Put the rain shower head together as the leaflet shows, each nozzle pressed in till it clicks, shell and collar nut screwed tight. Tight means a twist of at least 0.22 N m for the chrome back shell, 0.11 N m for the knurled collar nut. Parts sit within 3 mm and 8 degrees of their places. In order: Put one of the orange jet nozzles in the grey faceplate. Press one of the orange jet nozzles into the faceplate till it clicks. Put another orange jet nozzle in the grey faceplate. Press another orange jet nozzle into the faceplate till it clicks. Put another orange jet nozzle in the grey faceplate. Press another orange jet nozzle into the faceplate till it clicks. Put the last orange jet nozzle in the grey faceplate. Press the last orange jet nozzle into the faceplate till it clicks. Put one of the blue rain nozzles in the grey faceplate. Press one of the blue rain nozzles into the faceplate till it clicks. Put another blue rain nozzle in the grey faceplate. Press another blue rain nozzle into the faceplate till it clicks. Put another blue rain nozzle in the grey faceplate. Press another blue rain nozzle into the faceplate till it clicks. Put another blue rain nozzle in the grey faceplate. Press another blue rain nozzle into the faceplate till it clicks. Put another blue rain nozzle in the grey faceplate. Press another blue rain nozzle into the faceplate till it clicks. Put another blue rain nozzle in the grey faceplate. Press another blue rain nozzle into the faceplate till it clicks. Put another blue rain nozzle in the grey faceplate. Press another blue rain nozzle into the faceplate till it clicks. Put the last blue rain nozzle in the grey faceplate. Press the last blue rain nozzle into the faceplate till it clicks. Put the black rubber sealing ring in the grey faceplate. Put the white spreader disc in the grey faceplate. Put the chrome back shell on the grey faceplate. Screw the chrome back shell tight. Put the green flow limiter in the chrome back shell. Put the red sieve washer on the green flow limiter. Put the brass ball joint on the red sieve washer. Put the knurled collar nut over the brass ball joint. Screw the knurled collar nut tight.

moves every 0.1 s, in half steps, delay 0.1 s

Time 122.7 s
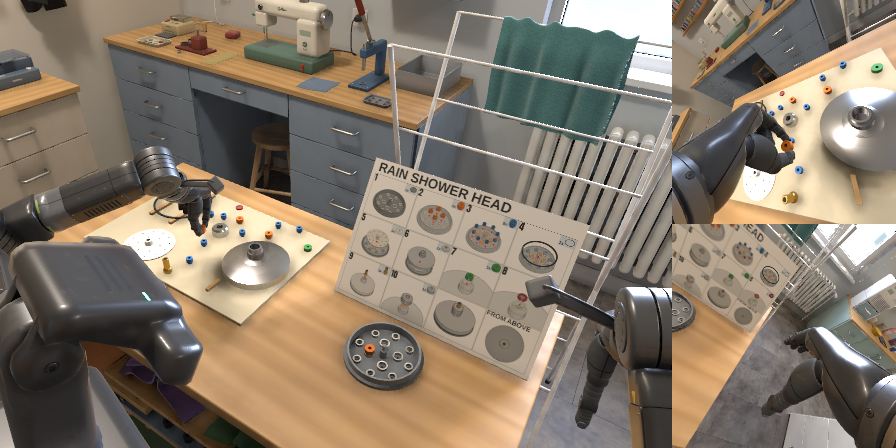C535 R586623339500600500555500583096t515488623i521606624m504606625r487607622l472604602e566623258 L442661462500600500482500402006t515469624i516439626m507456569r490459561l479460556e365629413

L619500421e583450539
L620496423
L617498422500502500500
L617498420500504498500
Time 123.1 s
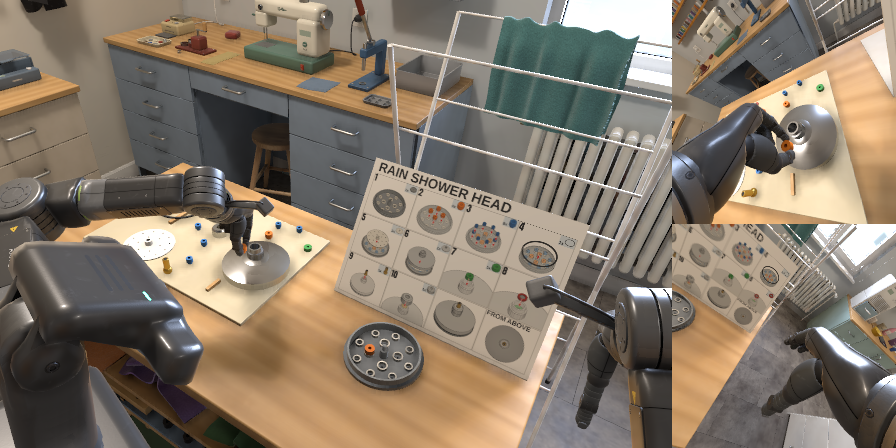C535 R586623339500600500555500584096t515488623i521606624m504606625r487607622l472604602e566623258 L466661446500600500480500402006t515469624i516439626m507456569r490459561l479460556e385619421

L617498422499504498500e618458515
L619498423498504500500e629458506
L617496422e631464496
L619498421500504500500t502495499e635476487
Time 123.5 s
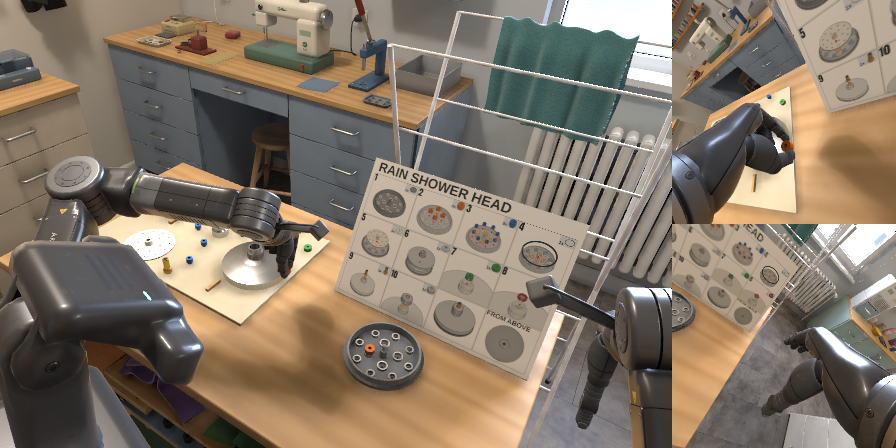C535 R586623339500600500555500584096t515488623i521606624m504606625r487607622l472604602e566623258 L491662429500600500478500403006t515469624i516439626m507456569r490459561l479460556e411611423

L619496423e634482476
L617500422500504498500e630490467
L614496424e624494457
L614502426e618500449
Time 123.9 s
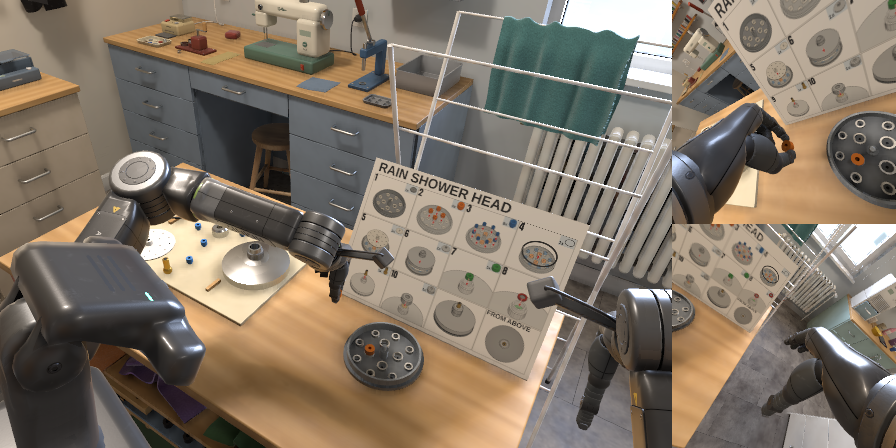C535 R586623339500600500555500584096t515488623i521606624m504606625r487607622l472604602e566623258 L516662413500600500475500403006t516469624i516439626m507456569r490459561l479460556e439608416

L606512430500502498500e611504443
L589532440500504500500
L560548459
L530558481500504498500
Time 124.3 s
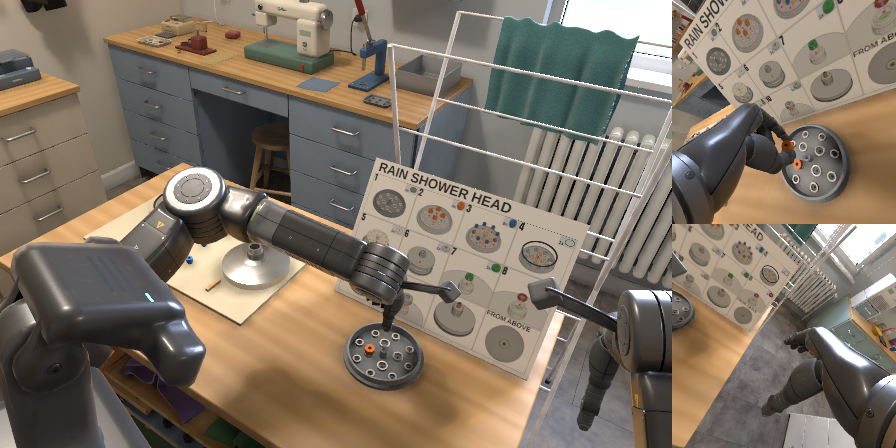C535 R587623339500600500555500584096t515488623i521606624m504606625r487607622l472604602e566623258 L537666399499600500474500404006t516469624i516439626m507456569r490459561l479460556e459611405

L508550494
L498536500
L496516501
hold
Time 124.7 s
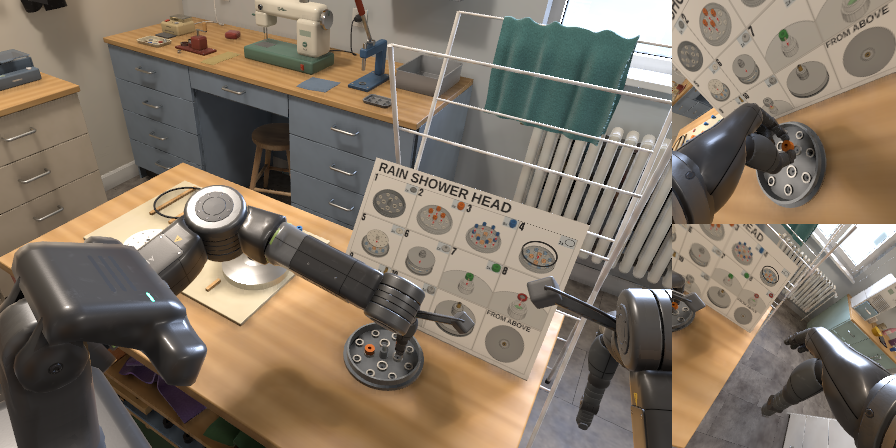C535 R586623339500600500555500584096t515488623i521606624m504606625r487607622l472604602e566623258 L540676398500600500472500404006t516469624i516439626m507456569r490459561l479460556e460616405

L498498500
hold
hold
hold
L496498501t499495499
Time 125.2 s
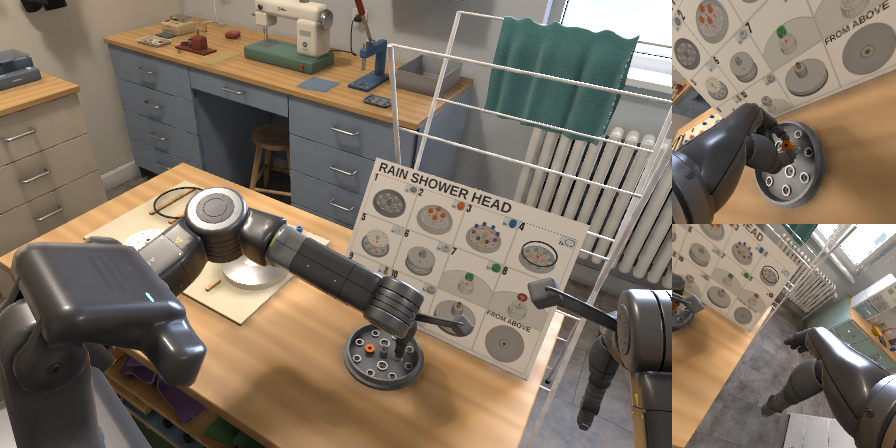C535 R586623339500600500555500584096t515488623i521606624m504606625r487607622l472604602e566623258 L540676398500600500472500404006t516469624i516439626m507456569r490459561l479460556e460616405

L493498502
hold
hold
hold
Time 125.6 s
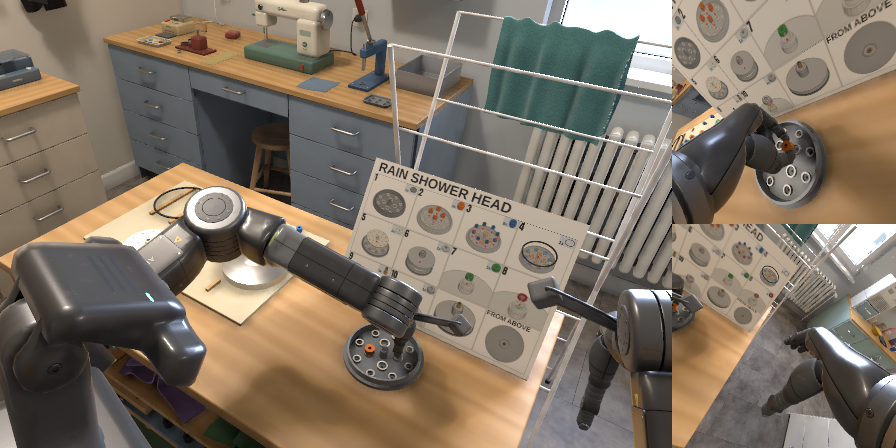C535 R586623339500600500555500584096t515488623i521606624m504606625r487607622l472604602e566623258 L539676398500600500472500404006t515469625i516439626m507456569r490459561l479460556e460616406

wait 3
L498506501498500500500
L500514502
L500516502
L498510500500502500500
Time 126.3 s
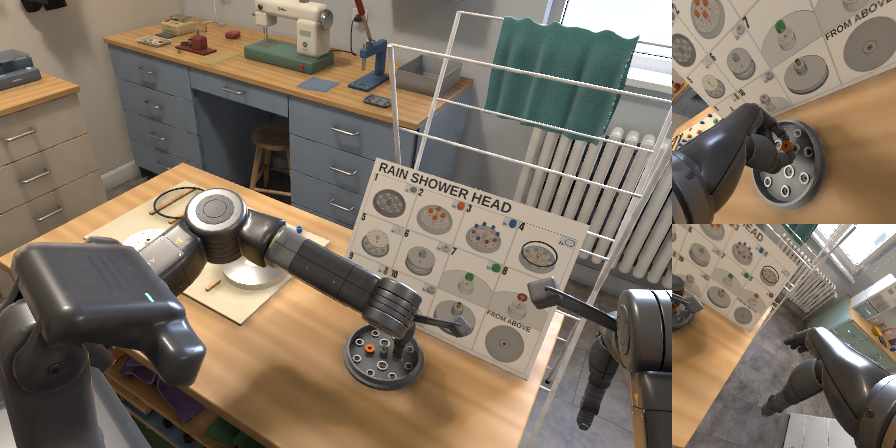C535 R586623339500600500555500584096t515488623i521606624m504606625r487607622l472604602e566623258 L540679398500600500472500404006t515469625i516439626m507456569r490459561l479460556e460618406

L496508499
L496508499
hold
hold
